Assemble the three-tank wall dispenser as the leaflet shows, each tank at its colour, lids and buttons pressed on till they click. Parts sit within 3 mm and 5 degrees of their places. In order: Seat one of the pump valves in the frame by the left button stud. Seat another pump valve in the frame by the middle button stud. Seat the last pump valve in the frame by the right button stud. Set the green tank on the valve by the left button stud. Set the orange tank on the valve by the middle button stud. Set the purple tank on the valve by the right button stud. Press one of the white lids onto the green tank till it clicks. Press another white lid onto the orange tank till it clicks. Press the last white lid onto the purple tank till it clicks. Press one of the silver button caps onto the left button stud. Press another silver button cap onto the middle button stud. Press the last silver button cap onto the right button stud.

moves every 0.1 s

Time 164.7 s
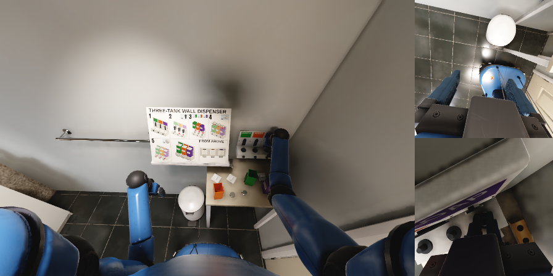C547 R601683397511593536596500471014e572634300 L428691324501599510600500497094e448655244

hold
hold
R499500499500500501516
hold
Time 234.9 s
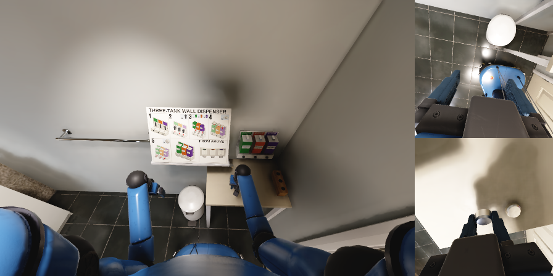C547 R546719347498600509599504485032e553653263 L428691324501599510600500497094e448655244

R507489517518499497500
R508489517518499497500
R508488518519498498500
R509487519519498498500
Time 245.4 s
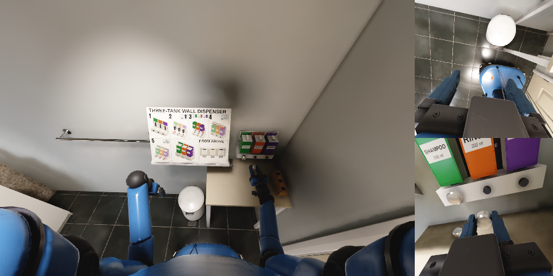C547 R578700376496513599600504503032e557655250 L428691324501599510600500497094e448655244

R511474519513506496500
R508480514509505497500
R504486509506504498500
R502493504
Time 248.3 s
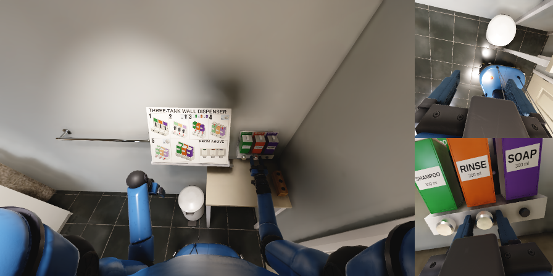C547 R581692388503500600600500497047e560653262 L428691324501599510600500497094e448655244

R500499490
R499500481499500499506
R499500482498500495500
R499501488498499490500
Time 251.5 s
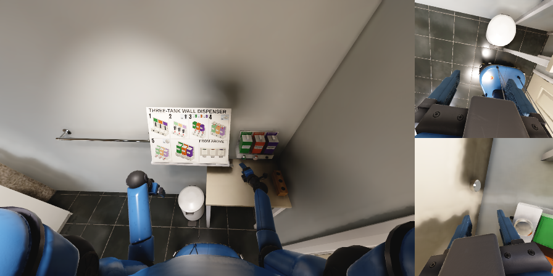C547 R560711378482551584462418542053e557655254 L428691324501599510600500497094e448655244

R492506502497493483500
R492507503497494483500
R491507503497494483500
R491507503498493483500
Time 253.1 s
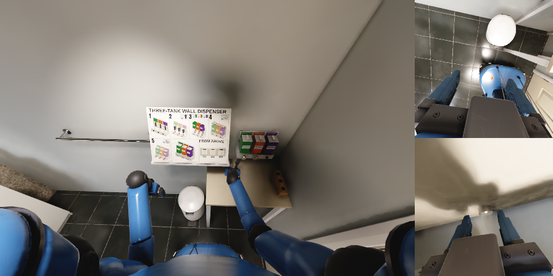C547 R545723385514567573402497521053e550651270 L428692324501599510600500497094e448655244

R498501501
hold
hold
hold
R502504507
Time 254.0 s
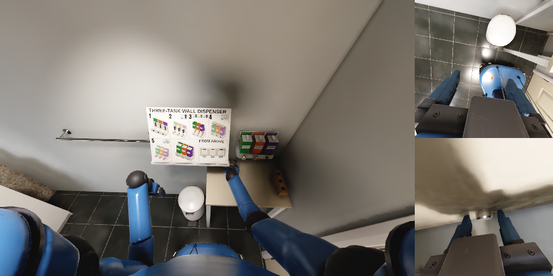C547 R546727393515567573402500520053e549647282 L428691324501599510600500497094e448655244

hold
R500500499
R500500499500500500460
R500500499500500500460
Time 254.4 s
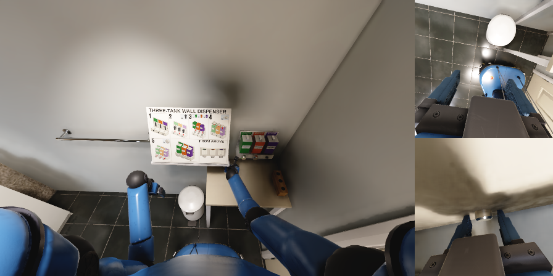C547 R546727394515567572402500520053e549646284 L428691324501599510600500497094e448655244

R500500500500500500460
R500500500500500500460
R500500500500500500467
hold
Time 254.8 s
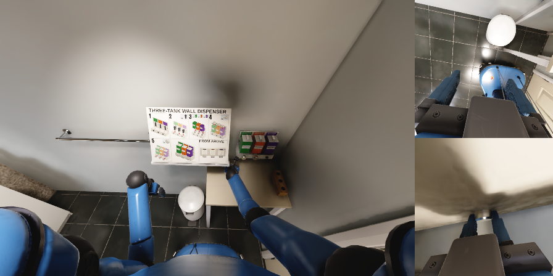C547 R546727393515567572402500520032e549646283 L428692324501599510600500497094e448655244

R500499499
R499496497500501501500
R499493495501503502500
R501494495502507506500
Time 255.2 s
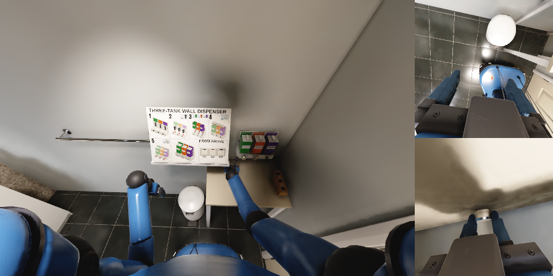C547 R546725392516567572403497524032e549647280 L428692324501599510600500497094e448655244

R503496496503511510500
R505496497504513511500
R507496497505513512500
R508496497505513512500
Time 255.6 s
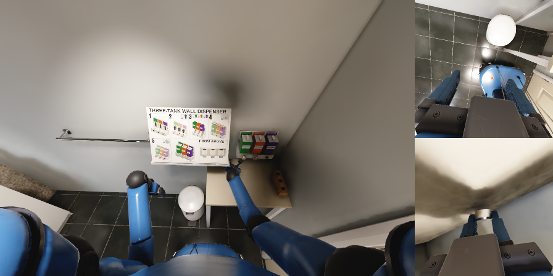C547 R549724390518566573412478541032e550649277 L428691324501599510600500497094e448655244

R509495496505514512500
R510494497505514512500
R512494496505513512500
R513494496506513512500
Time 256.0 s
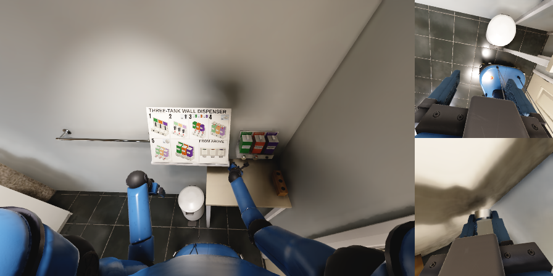C547 R553721389521564574428459556032e551650274 L428691324501599510600500497094e448655244

R513494496506513513500
R513494495506513513500
R514494495506513512500
R515494496505513512500
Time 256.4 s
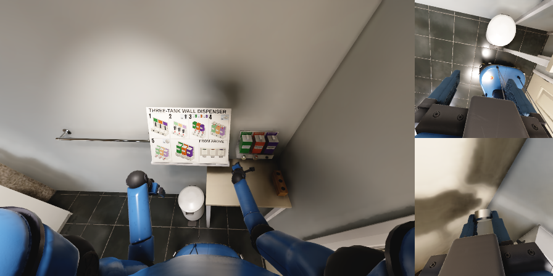C547 R559719387524561575450441564032e552651270 L428691324501599510600500497094e448655244

R515494495505513512500
R515493495505513512500
R516493494506513512500
R517493494506513512500
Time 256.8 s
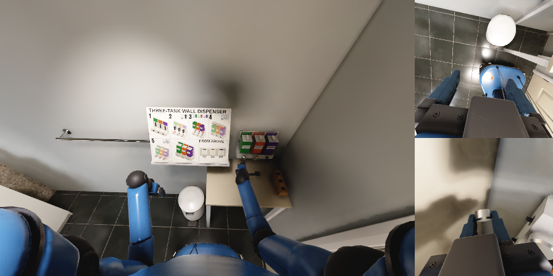C547 R566716384528560575476429566032e554652266 L428691324501599510600500497094e448655244

R516493494505513512500
R516493494505513513500
R517493494505513513500
R517493494505513512500
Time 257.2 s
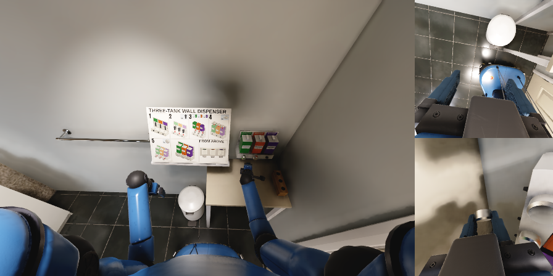C547 R574713382531560574504422562032e555653263 L428691324501599510600500497094e448655244

R516492494505513512500
R516492494505513512500
R516492494505513512500
R515491495505513512500
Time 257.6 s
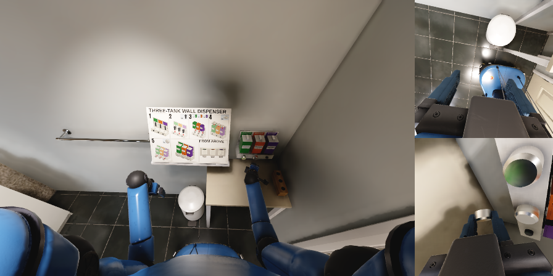C547 R581709379534560572531420552032e556654260 L428691324501599510600500497094e448655244

R515491495505514512500
R515491495505514512500
R515490496505513512500
R515489498506513512500
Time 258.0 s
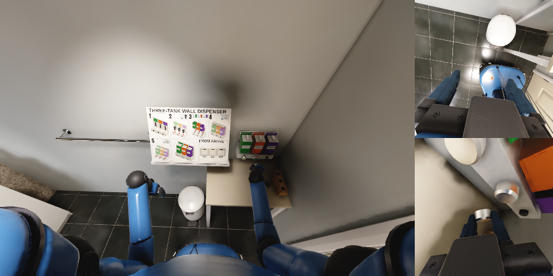C547 R588705377537562569555425537032e557654259 L428691324501599510600500497094e448655244

R515489498506513512500
R514488499506513512500
R515487500505513512500
R515486501505513512500
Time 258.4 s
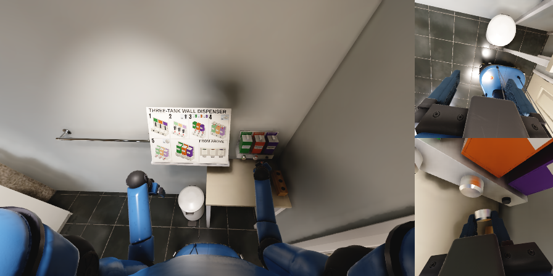C547 R594700377539563567574435518032e558654259 L428691324501599510600500497094e448655244

R515487502506512512500
R514487502506511511500
R512488502504509510500
R510491502503507507500
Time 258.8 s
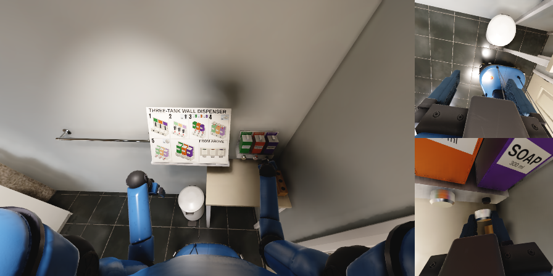C547 R600694378539564566585447501032e559653261 L428691324501599510600500497094e448655244

R506495501502505504500
R503498500501502502500
hold
R500499500
hold
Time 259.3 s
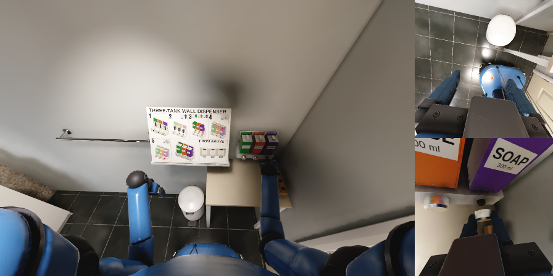C547 R601693378539565565586450498032e559653262 L428691324501599510600500497094e448655244

hold
hold
R499500507
R499499513
R500498513
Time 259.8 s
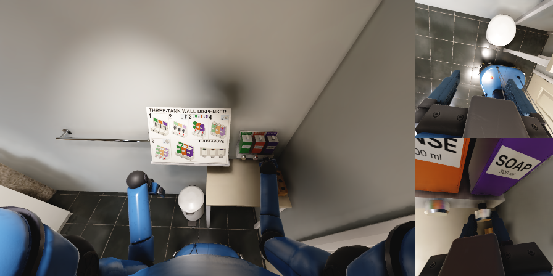C547 R601693381539564566586450498032e560653265 L428691324501599510600500497094e448655244

R500500509
R500499506501500500500
R500500503
hold
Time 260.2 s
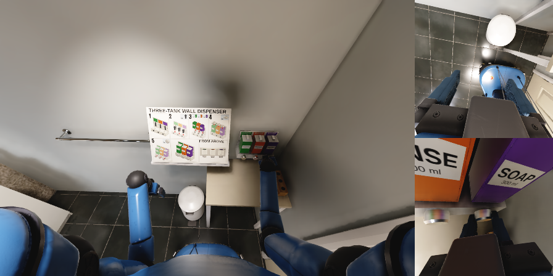C547 R601693384539564566586450497032e560652268 L428691324501599510600500497094e448655244

hold
hold
R500499507
R500499512
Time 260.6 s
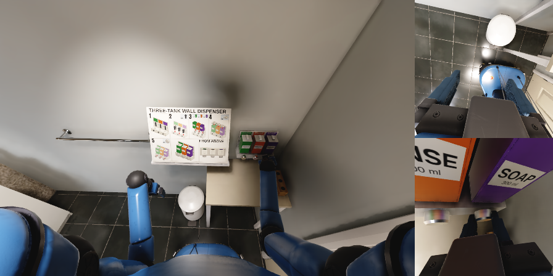C547 R601693385540565565586450497032e561652269 L429691324501599510600500497094e448655245

R501499513
hold
hold
hold
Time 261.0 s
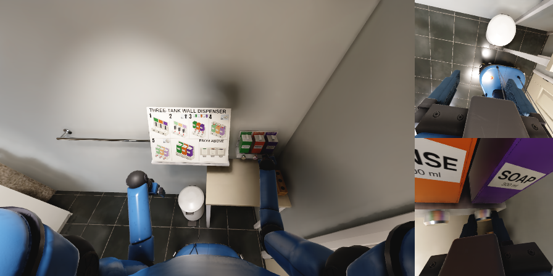C547 R601693386540565565586450497032e561652271 L429691325501599510600500497094e448655245

R501500505
R500500501501500500516
R500500500
hold
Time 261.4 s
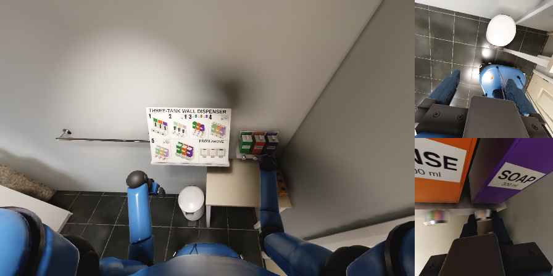C547 R601693384540565565586450497032e560652268 L428691324501599510600500497094e448655244

hold
hold
hold
R500500498
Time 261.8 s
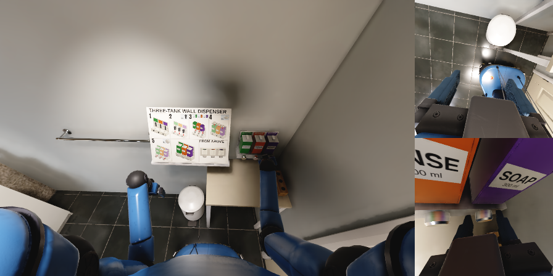C547 R601693384540564565586450497048e560652268 L428691324501599510600500497094e448655244

R500500488
R499499475500500500540
R499496462500500500540
R499492454501500500532
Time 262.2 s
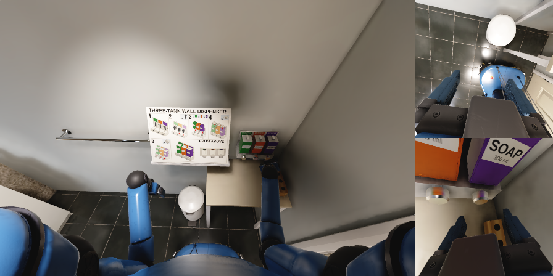C547 R601692371540564565587450497084e558654258 L428692324501599510600500497094e448655244

R498487451
R498484452
R499485457
R499487463
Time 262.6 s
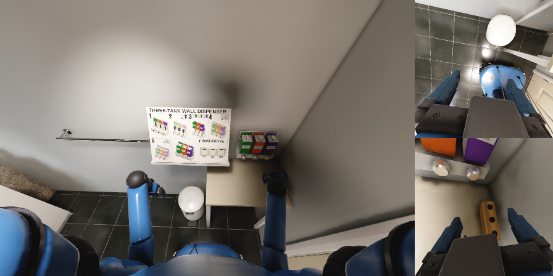C547 R600686351539564566587450497094e553655239 L428691324501599510600500497094e448655244

R500490473
R500494483
R500497492
hold
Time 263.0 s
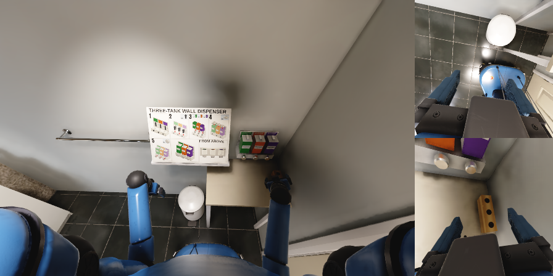C547 R600683345540564566586450497094e550654231 L428691324501599510600500497094e448655244

hold
hold
hold
hold
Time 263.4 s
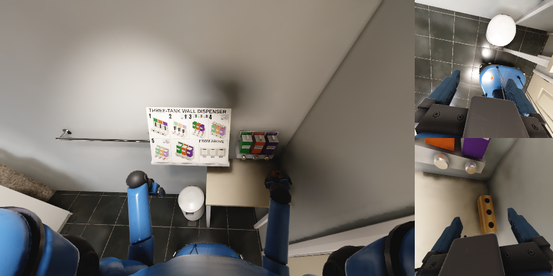C547 R600683345540564566586450497094e550654231 L428691324501599510600500497094e448655244

hold
hold
hold
hold
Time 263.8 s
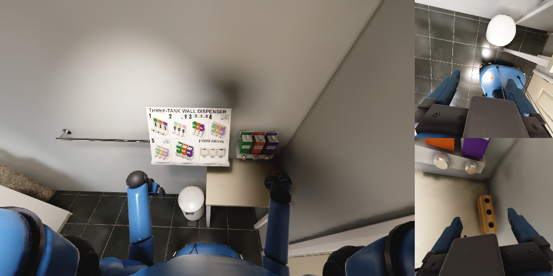C547 R600683345540564566586450497094e550654231 L428691324501599510600500497094e448655244

done
